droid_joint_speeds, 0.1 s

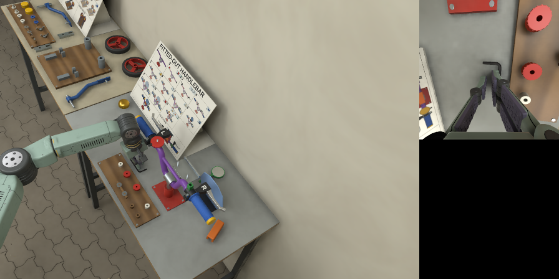R joints -59 91 85 70 92 87 78, 839 256 19, 16 0 -99, -99 -1 -16, 10. Torso joints 600. Base. Camera 454 -502 1263, 44 45 -78, 82 -56 14

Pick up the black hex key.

[0.06, 0.03, -0.01, -0.09, -0.02, 0.02, 0.03, 0.92, 0.000, 0.000, 0.000, 0.00]
